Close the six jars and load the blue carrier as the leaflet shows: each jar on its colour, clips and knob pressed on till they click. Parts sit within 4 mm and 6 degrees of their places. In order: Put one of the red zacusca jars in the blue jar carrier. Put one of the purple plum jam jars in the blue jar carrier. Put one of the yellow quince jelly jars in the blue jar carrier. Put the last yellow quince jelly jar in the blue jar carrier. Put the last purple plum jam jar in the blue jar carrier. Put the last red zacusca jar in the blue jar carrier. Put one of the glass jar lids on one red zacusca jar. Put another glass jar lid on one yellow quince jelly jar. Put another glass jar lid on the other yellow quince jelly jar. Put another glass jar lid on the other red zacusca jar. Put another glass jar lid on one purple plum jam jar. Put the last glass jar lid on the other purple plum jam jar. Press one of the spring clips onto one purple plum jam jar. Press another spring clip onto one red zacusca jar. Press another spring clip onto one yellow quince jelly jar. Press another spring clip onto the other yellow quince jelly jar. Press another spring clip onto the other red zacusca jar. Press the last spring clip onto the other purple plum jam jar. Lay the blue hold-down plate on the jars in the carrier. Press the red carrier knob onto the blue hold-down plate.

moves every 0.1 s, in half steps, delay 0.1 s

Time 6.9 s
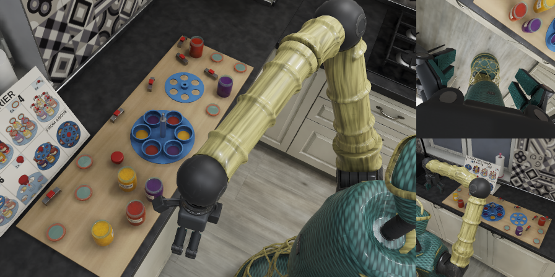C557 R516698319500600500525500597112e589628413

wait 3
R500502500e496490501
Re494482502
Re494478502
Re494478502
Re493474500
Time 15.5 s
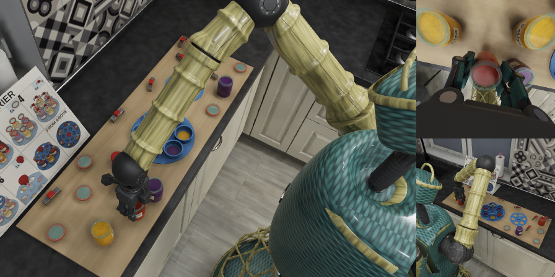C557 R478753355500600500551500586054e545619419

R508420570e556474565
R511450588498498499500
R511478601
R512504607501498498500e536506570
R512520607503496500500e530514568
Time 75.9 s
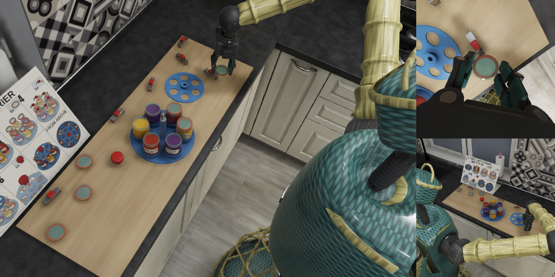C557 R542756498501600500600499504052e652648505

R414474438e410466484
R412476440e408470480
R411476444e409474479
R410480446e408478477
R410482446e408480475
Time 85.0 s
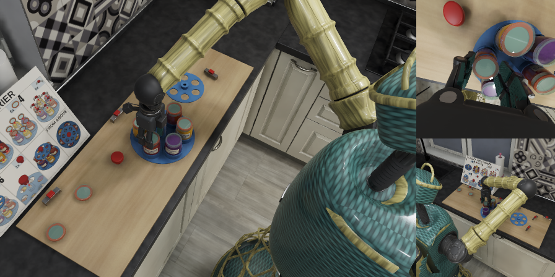C557 R484753413500600500546500589051e569641478

R500502500501500498512
hold
hold
hold
R498486496e504498501
R493464489e507490498
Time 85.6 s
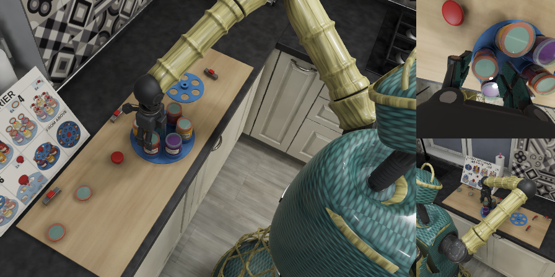C557 R484754414501600500546500589064e569641478

R477456471500498500508e491486482
R454464445500496500500e460490460
R435482425500494500500e435500443
R428498417e425510437
R430508418500496500500e423516433
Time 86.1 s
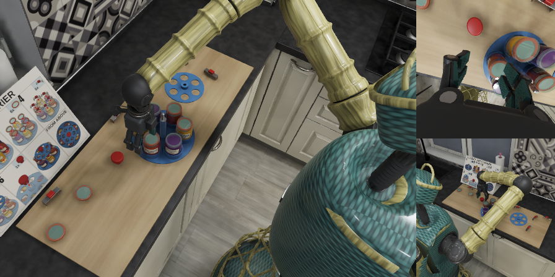C557 R475745403500600500543500590072e562639470

R431512419500496503500e426520433
R431516416500496503500e427526431
R430520415e430530428
R428524417499498502500e434534426
R431524419499496502500e438536424
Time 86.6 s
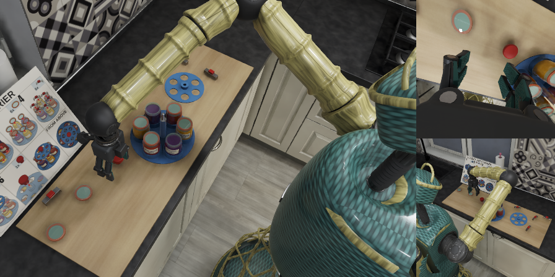C557 R457749381501600501541499591072e542645451

R431524419e439540423
R431526419500496503500e441542420
R431530419e445546418
R433532421500496503500e450550416
R433534421e452556413
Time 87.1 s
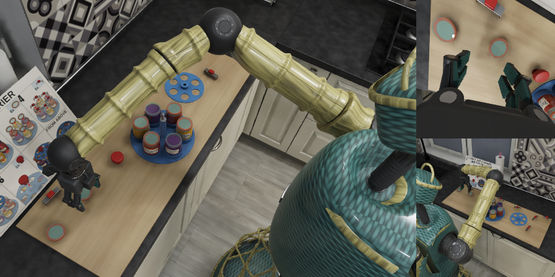C557 R440755361501600500538499593072e525657429

R432534422500496503500e456560411
R440536431500496503500e464560420
R456534447499496502500e474550436
R472526467499496502500
R487510487500498503500
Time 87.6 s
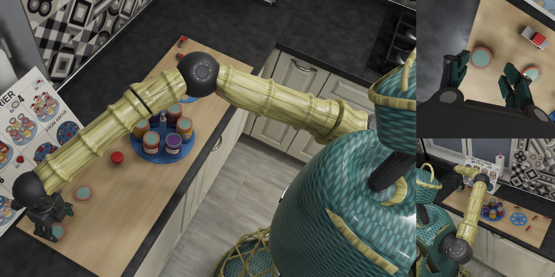C557 R423764341501600500535499594072e515673407

hold
hold
hold
hold
hold
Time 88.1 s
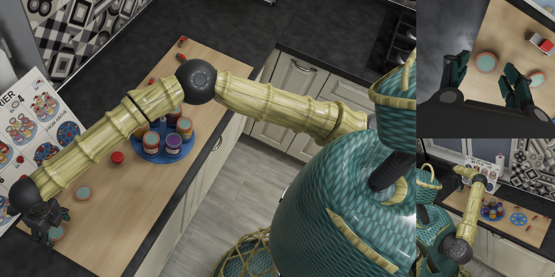C557 R420766338500600500534500594072e514674404

R500500503
hold
hold
hold
R500512500
R500524500
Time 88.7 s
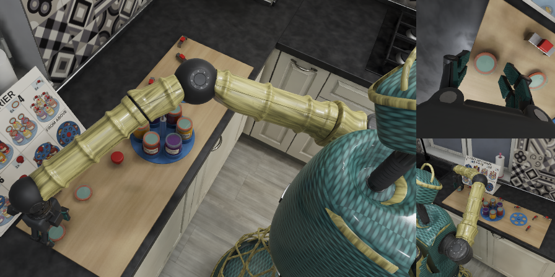C557 R420766339500600500534500594072e514674405

R500526500
R500518500
hold
R501502498
R500500500500500500460
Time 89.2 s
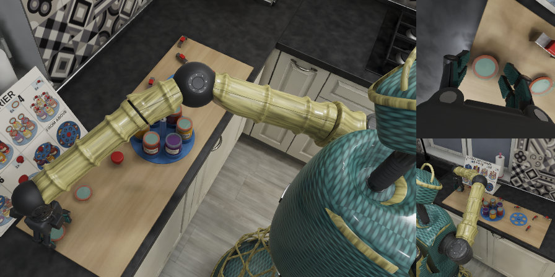C557 R420772339500600500534500594072e513676404

R500500500500500500460
R500500500500500500460
R500500500500500500460
R503498503500498500490
R514484511500492500490
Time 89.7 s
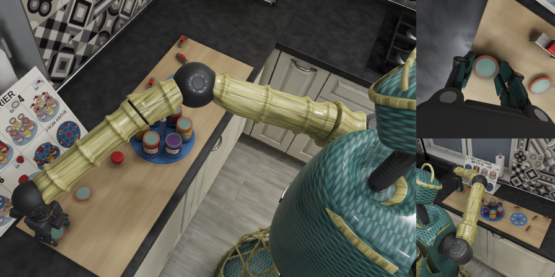C557 R420772339500600500534500594052e513677404

R528468525500484500490e514472547
R549456547500476500500e525454574
R568454562500472500500e535442590
R576456569498472499500e545440598
R577460570500476497500e547448594
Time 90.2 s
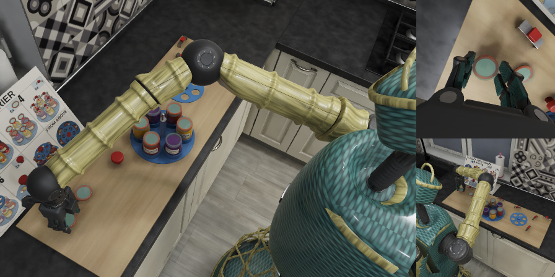C557 R428765346499600501520500598052e519666419

R578464573500478497500e551454593
R579466574500480497500e555458591
R579468574500480497500e559462586
R579468574501482498500e562466583
R580470572501482498500e565470583
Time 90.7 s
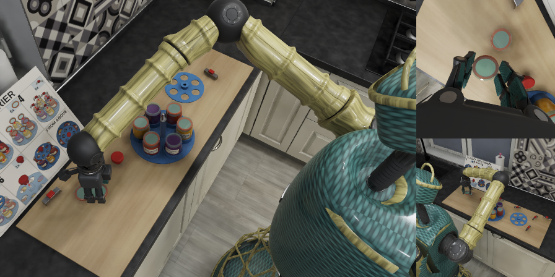C557 R449755365499600500499500600052e533653444

R581470575500482497500e569472581
R581474575500480497500e571476578
R581478575500480497500e575482576
R582480574501480498500e578486573
R582482574501480498500e580490572
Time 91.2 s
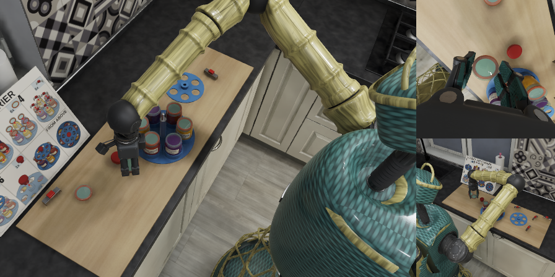C557 R473747387499600500479500598052e553646466

R581484575500480497500e585494570
R582490576500478497500e585500566
R581500575501472498500e589510569
R576508569501470498500e581516562
R557522551503474497500e555520544
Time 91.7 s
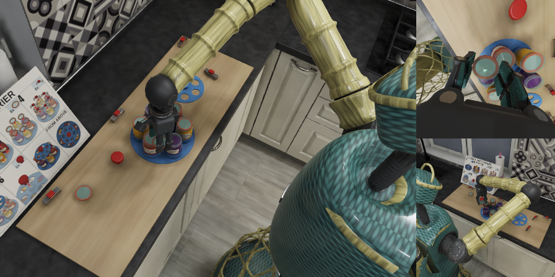C557 R494744407499600500459500591052e576645485

R532528531501480498500
R511522512
hold
R501500498501500498500
hold
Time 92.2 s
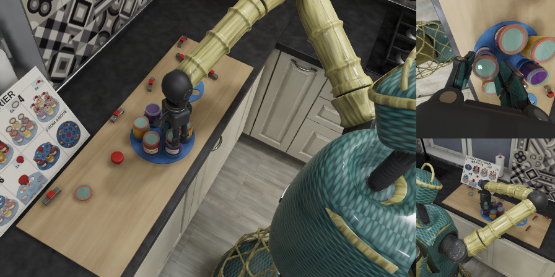C557 R503749414499600500446500584052e584649492

R498502499
R498510499
R498520499
R500522500
R500518500
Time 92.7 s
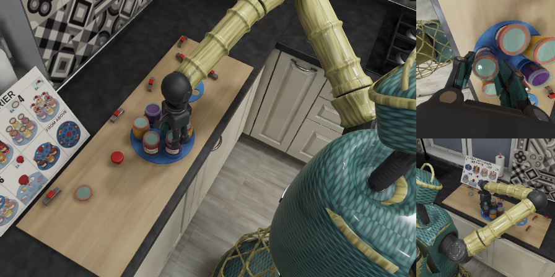C557 R503751414500600500446500584052e583650492

R501510498
hold
hold
R500502500500500500512
hold
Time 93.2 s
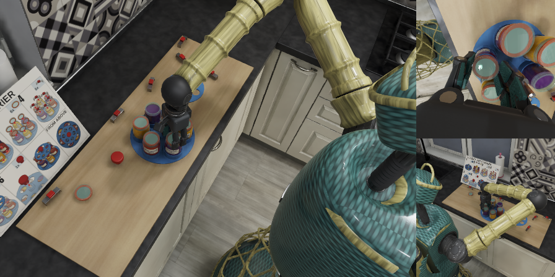C557 R503753414500600500446500584052e582650492

hold
hold
R500496497
R495476493e500494497
R487460484500500500508e495486491
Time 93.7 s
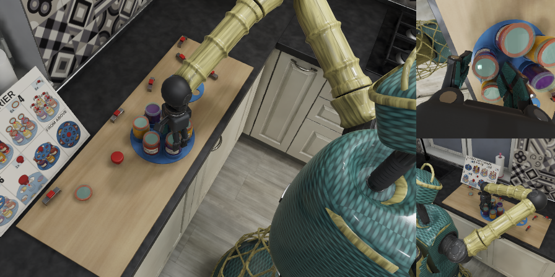C557 R503753414500600500446500584064e582650492

R467460461e467482471
R446474436e436484451
R431488424e418494442
R425500424e415502440
R422506427e415508437
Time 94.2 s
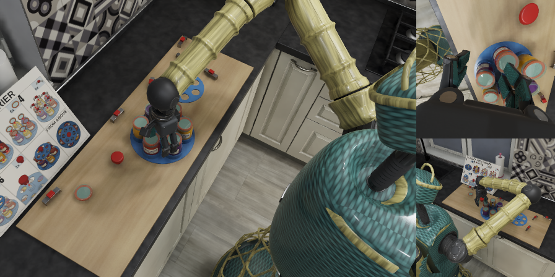C557 R492745402500600500446500584072e571647483

R419510432e418514436
R414516438e422522437
R413522443e426526438
R410524449e429532438
R411528454e432536438
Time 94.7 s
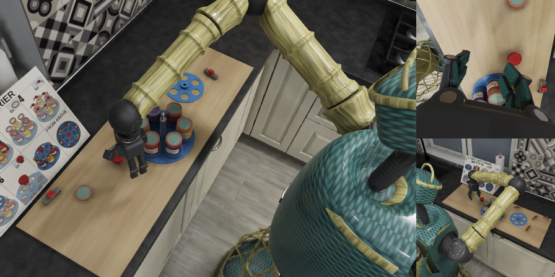C557 R470749385501600500446500584072e549652465

R410532459e436540439
R406538463e439546438
R407544469e444552439
R415548475e448556443
R431546483
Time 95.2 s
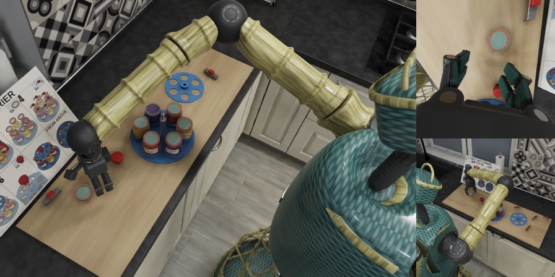C557 R445758374501600500446501584072e531664448

R452540490
R475524496
hold
hold
hold
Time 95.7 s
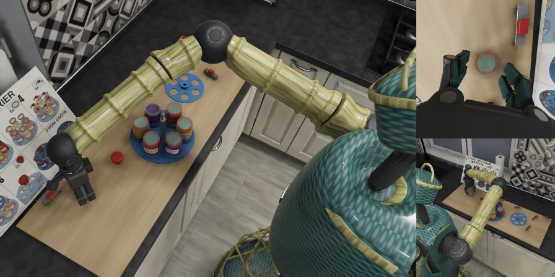C557 R434766371501600500446500584072e525672440

R499512502
R497524503
R500526503
R502518501
hold
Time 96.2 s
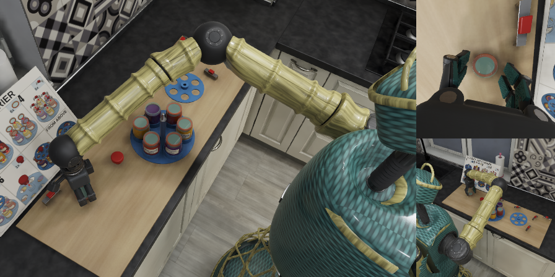C557 R434770371500600500446500584072e524673440

R500502500
R500500500500500500460
R500500500500500500460
R500500500500500500460
R500500500500500500490
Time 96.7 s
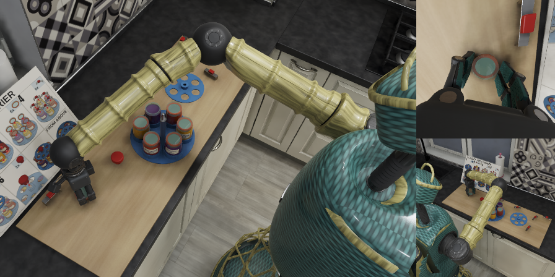C557 R434771371500600500446500584056e524674440

R500498503500500500490
R505480517500500500490e510490516
R509460533e521482532
R517448555e532470546
R525446574e542464557
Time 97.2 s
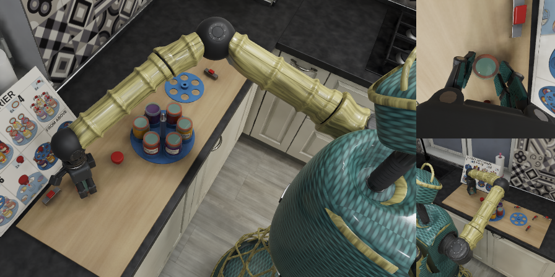C557 R436766376500600500446500584052e526672443

R529446582e548466564
R533452583e551470564
R538456584e555472565
R540458584e558472562
R543458583e559474560
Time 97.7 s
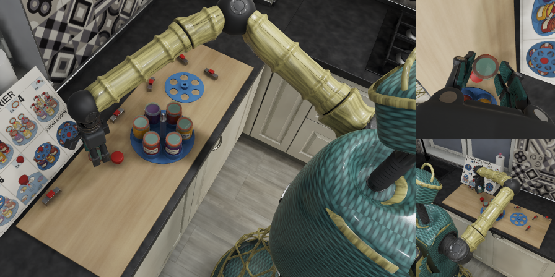C557 R444753398499600500446500584052e539663460

R547462582e562476560
R551466580e566478558
R554470579e569480558
R560476579e572484558
R563480579e574486554
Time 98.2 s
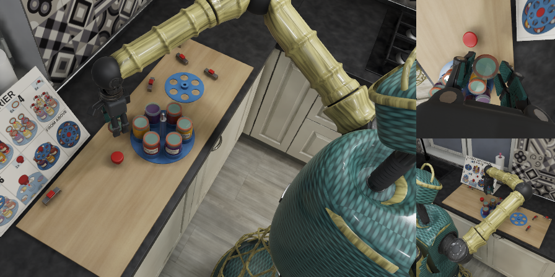C557 R458744420499600500446500584052e557657476

R568488575e577492554
R568494572e578496553
R569506568e575502550
R568522562e571510546
R555532547
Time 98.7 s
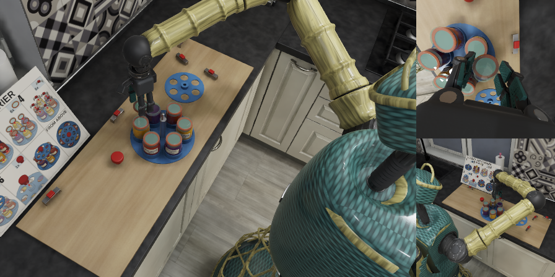C557 R476743440499600500446500584052e578655491

R536534529
R517522514
hold
hold
R500498497
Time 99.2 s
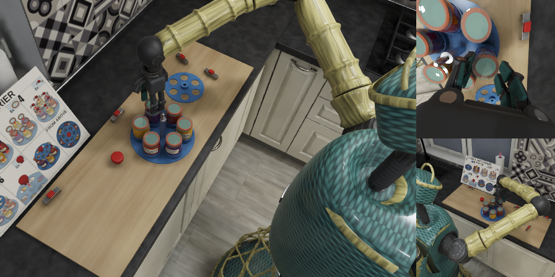C557 R483749446500600500446500584052e586657497

hold
hold
hold
R500498497
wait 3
R500510500
R500520500
R500524500
